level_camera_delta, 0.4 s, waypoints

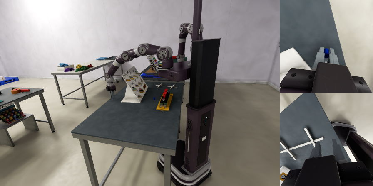R 419 446 1554, 0 100 0, 79 0 -61, 34. L -308 534 1308, 0 100 0, -67 0 74, 16. Base. Camera 569, -3 36 93, 100 7 0

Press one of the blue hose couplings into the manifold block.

R500500500 L517337498500500500484 B500500500
